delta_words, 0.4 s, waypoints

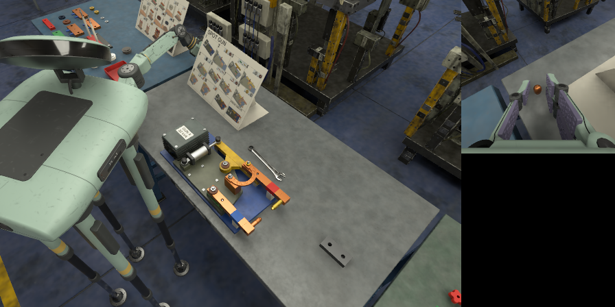R -89 975 1421, 70 71 8, 11 0 -99, 30. Base. Camera 1005, 0 79 62, 100 0 0

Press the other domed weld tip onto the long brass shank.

R right 0 close 23 B500500500
